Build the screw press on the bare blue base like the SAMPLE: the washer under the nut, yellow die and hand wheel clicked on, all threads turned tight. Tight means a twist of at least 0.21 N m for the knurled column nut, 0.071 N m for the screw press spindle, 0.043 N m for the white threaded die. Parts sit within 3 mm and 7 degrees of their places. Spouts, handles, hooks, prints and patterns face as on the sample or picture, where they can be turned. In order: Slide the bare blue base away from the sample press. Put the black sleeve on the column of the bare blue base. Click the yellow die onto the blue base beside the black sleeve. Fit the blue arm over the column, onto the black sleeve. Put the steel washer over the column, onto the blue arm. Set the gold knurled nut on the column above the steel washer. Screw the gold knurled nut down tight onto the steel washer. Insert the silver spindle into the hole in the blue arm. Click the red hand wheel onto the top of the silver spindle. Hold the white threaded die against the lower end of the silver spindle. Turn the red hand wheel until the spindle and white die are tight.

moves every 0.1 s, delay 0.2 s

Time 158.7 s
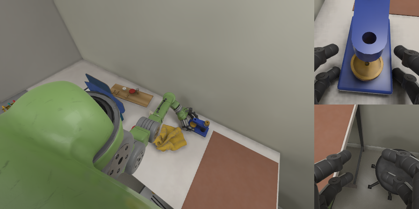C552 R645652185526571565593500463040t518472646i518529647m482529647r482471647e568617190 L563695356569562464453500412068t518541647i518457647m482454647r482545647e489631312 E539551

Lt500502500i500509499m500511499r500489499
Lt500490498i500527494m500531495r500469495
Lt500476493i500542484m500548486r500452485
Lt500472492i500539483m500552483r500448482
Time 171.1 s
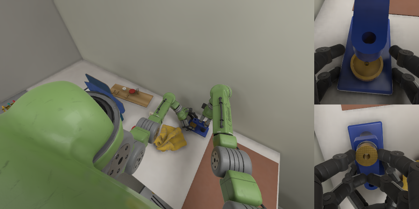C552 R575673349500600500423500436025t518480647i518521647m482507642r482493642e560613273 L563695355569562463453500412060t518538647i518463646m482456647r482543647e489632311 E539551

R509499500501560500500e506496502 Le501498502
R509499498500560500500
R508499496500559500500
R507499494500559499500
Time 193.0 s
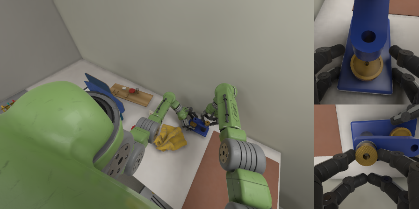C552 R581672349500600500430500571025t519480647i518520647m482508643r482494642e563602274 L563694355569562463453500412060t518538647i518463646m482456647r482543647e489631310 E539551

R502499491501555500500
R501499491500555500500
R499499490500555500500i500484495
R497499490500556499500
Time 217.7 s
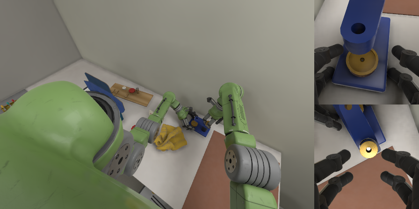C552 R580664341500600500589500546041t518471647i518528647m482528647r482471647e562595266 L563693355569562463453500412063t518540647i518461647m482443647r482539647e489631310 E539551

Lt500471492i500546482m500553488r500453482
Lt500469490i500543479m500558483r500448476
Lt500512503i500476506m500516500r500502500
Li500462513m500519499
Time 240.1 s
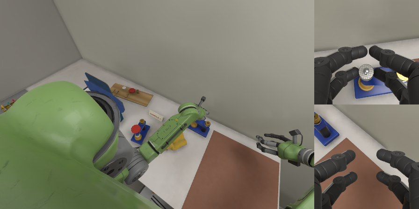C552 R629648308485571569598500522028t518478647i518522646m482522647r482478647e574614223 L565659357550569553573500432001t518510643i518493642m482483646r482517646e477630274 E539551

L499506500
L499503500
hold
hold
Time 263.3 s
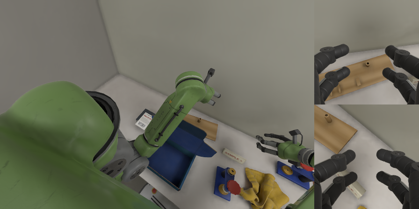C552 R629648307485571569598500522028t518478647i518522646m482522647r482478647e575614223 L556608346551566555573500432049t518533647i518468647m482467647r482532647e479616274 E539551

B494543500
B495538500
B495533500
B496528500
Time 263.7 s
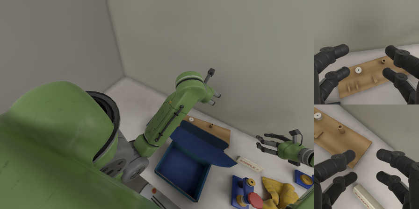C552 R629648307485571569598500522028t518478647i518522646m482522647r482478647e575614223 L556608346551566555573500432049t518533647i518468647m482467647r482532647e479616274 E539551

B497522501
B498516501
B499511500
hold
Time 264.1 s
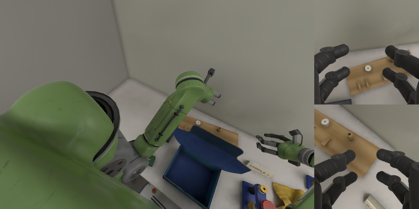C552 R629648307485571569598500522028t518478647i518522646m482522647r482478647e575614223 L556608346551566555573500432049t518533647i518468647m482467647r482532647e479616274 E539551

hold
hold
hold
hold
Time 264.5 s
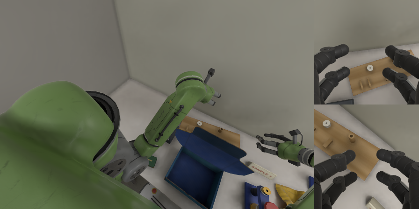C552 R629648308485571569598500522028t518478647i518522646m482522647r482478647e574614223 L556608346551566555573500432049t518533647i518468647m482467647r482532647e478616275 E539551

hold
hold
hold
hold
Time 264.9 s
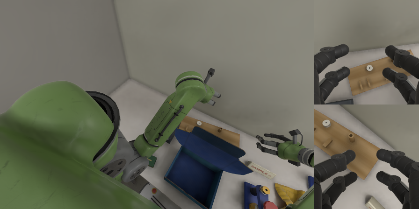C552 R629648308485571569598500522028t518478647i518522646m482522647r482478647e574614223 L556608346551566555573500432049t518533647i518468647m482467647r482532647e478616275 E539551

hold
hold
E487500
E461500
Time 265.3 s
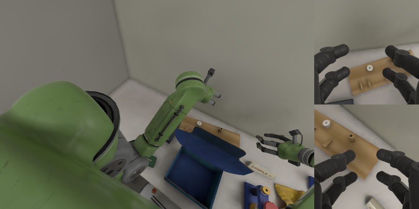C552 R629648308485571569598500522028t518478647i518522646m482522647r482478647e574614223 L556608346551566555573500432049t518533647i518468647m482467647r482532647e478616275 E539551

E427499
E394498
E369497
E355497
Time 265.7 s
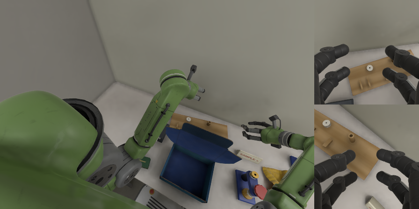C552 R605648336468571563589500545028t518478647i518522646m482522647r482478647e573614241 L525608356536566566588500452049t518533647i518468647m482467647r482532647e467616268 E525551

E353497
E363497
E384498
E416498
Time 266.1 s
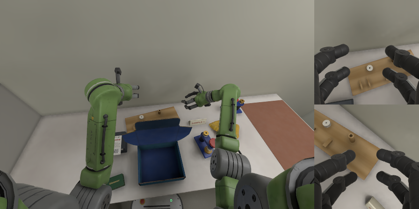C551 R524648376438571533547500588028t518478647i518522646m482522647r482478647e552615280 L447608346492566574599500511049t518533647i518468647m482467647r482532647e451616240 E490551

hold
hold
hold
hold
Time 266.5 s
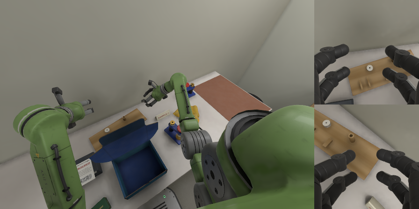C550 R481649377431571514520500598028t518478647i518522646m482522647r482478647e535615292 L416609326471566569592500539049t518533647i518468647m482467647r482532647e449617226 E473550

hold
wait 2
L500507501501503500500
L499517503502507501500
L498529506503511501500
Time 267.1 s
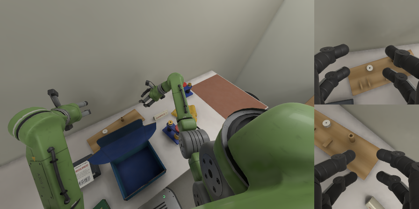C550 R480649377431571514520500598028t518478647i518522646m482522647r482478647e535615292 L415609326471566569592500539049t518533647i518468647m482467647r482532647e449617225 E473550

L497537509505515501500
L497543511506518501500
L497544511506518501500
L497545511506518501500
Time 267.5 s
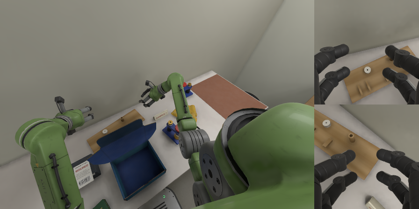C550 R480649377431571514520500598028t518478647i518522646m482522647r482478647e535615292 L414622330483562577598500521049t518533647i518468647m482467647r482532647e450625220 E473550

L496545512506518500500
L496545512506518500500
L497545512506518500500
L497545512506519499500
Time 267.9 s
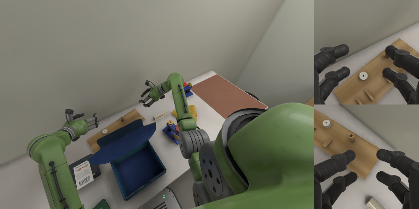C550 R480649377431571514520500598028t518478647i518522646m482522647r482478647e535615293 L414642336505555583600500495049t518533647i518468647m482467647r482532647e448632221 E473550

L497545512505519499500
L497544512505518499500
L497544512505518498500
L497541511505517498500
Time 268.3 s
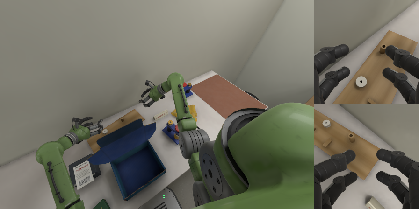C550 R480649377431571514520500598028t518478647i518522646m482522647r482478647e535615292 L413661341528549583595500468049t518533647i518468647m482467647r482532647e441636230 E473550

L498535510504515498500
L498526507503511499500
L499516504502507500500
L501508501
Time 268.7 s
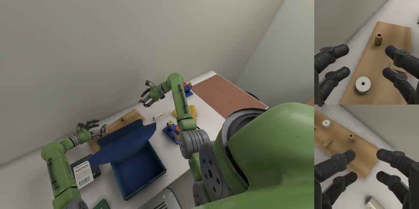C550 R480649376431571514520500598028t518478647i518522646m482522647r482478647e535615292 L412678346549542576584499446049t518533647i518468647m482467647r482532647e430636241 E473550

Le498507502
L501499499
hold
L500500499
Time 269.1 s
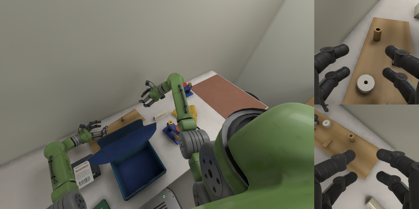C550 R480649376431571514520500598028t518478647i518522646m482522647r482478647e535615292 L412681347552541575582500443049t518533647i518468647m482467647r482532647e428637243 E473550

L500507499
L500513499t500497500i500503500m500503500r500497500
L500516499t500498500
L500517499t500494499i500509498m500508498r500492498
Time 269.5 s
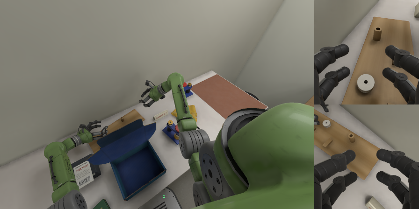C550 R480649376431571514520500598028t518478647i518522646m482522647r482478647e535615292 L412683347552541575582500443049t518533647i518468647m482467647r482532647e428637243 E473550

L500516499500500500500t500497500i500503500m500503500r500497500
L501512498t500496499i500505499m500505499r500496499
L500508499t500499501i500500501m500500501r500500501
L500505499
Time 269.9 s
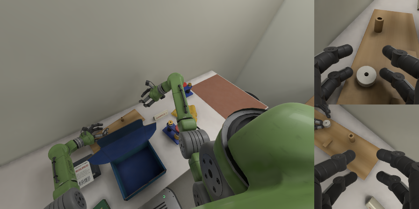C550 R480649376431571514520500598028t518478647i518522646m482522647r482478647e535615292 L412690347552541575582500443038t518528646i518474646m482473646r482527646e426637245 E473550

Lt500496499i500505499m500505499r500495499
L501502499t500492498i500512497m500511498r500488498
Lt500493498i500510497m500510498r500489498
Lt500493498i500510497m500510497r500488497
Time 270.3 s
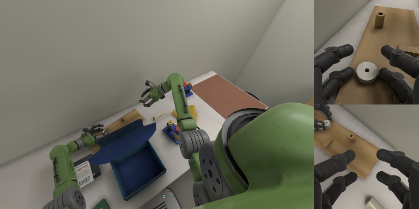C550 R480649376431571514520500598028t518478647i518522646m482522647r482478647e535615292 L412692347552541575582500443032t518525646i518476646m482476646r482526646e426637246 E473550

Lm500509497r500488497
Lt500495499i500506499m500511497r500486496
hold
hold
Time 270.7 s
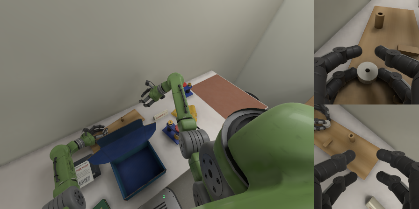C550 R480649377431571514520500598028t518478647i518522646m482522647r482478647e535615293 L412692347552541575582500443013t518517644i518488643m482480645r482524646e425637246 E473550

Lt500507503i500489504m500498502r500497501
hold
Lm500498502r500496501
Lm500499501
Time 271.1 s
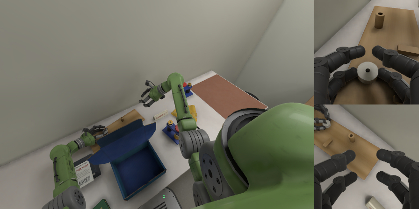C550 R480649377431571514520500598028t518478647i518522646m482522647r482478647e535615293 L412692347552541575582500443016t518518645i518486645m482479646r482524646e425637246 E473550

L500500499r500496500
Lr500496500
hold
L501500499m500501499r500495499
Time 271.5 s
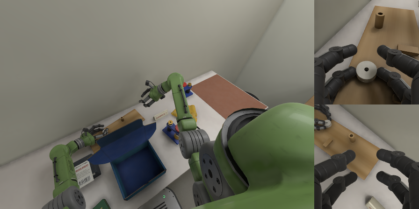C550 R480649377431571514520500598028t518478647i518522646m482522647r482478647e535615292 L412692347552541575582500443027t518522647i518479647m482477647r482523648e425637246 E473550

L501500499
L500499499m500502499
Lm500503499r500496498
hold
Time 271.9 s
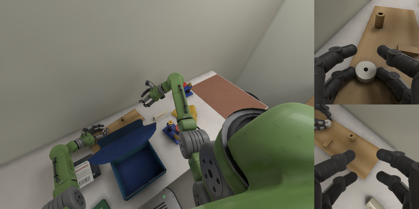C550 R480649376431571514520500598028t518478647i518522646m482522647r482478647e535615292 L412692347552541575582500443027t518522647i518479647m482476647r482522647e426637246 E473550

Lm500504499
Lt500502500i500498500m500502499r500498499
Lt500506500i500494500m500498499r500503499
Lt500505500m500497499r500504499
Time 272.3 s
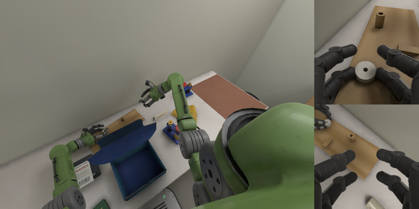C550 R480649376431571514520500598028t518478647i518522646m482522647r482478647e535615292 L412692347552541575582500443027t518522647i518479647m482476647r482521646e426637246 E473550

Lr500505499
Lm500498500r500504500
Lr500502501
Lr500501501
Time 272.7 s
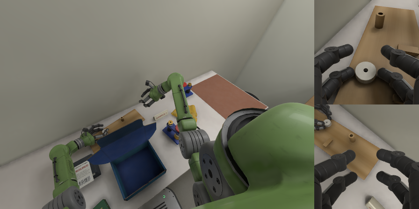C550 R480649376431571514520500598028t518478647i518522646m482522647r482478647e535615292 L412692347552541575582500443038t518527647i518473647m482474646r482526646e426637246 E473550

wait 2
L502500499t500497500i500503500m500503500r500497500
L503501498t500496499i500505499m500504499r500495499
L502501498t500498500i500502500m500501500r500498500
Lt500498500i500503500m500502500r500497500
Lt500495499i500507498m500507499r500493498
